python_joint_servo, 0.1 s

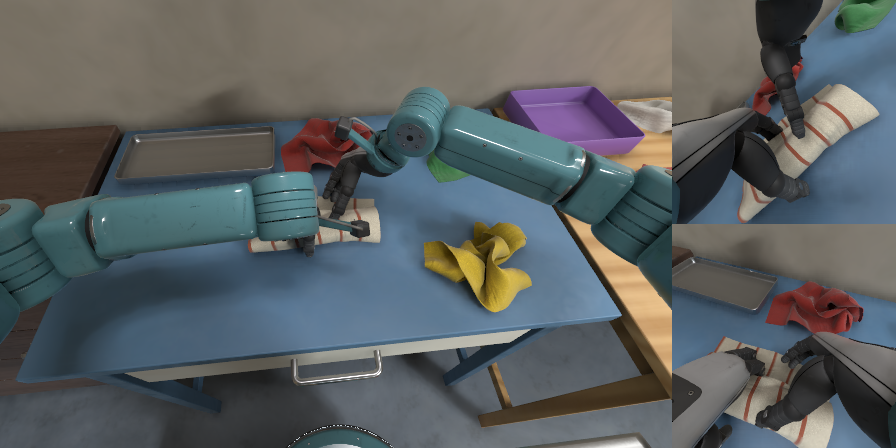R joints 74 30 -71 93 66 -66 74, 539 -36 818, -36 51 -78, 91 -1 -42, 80, tips 15 -1 125, 21 94 126, 4 95 125. L joints 77 17 -87 108 30 -92 87, 498 10 800, -1 0 -100, -100 0 1, 66, tips 15 -6 125, 22 -87 125, 4 -88 125. Torso joints 218. Base. Head -6 54. Camera 178 -7 1261, 58 -6 -81, -10 -99 0
right.servo_j([1.287, 0.531, -1.236, 1.631, 1.147, -1.157, 1.298])
right.gripper.move(0.080)
right.move_thumb(0.015, -0.001, 0.125)
right.move_index(0.021, 0.094, 0.126)
right.move_middle(0.004, 0.095, 0.125)
left.servo_j([1.348, 0.303, -1.512, 1.877, 0.520, -1.599, 1.520])
left.gripper.move(0.066)
left.move_thumb(0.015, -0.006, 0.125)
left.move_index(0.022, -0.087, 0.125)
left.move_middle(0.004, -0.088, 0.125)
torso.move(0.218)
base.move(0.000, 0.000, 0.000)
head.move(-0.100, 0.948)

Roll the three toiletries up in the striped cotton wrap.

right.servo_j([1.285, 0.528, -1.238, 1.621, 1.150, -1.156, 1.292])
right.gripper.move(0.084)
right.move_thumb(0.015, -0.001, 0.124)
right.move_middle(0.003, 0.104, 0.124)
left.servo_j([1.344, 0.302, -1.514, 1.888, 0.517, -1.607, 1.526])
left.move_index(0.022, -0.086, 0.125)
left.move_middle(0.004, -0.087, 0.125)
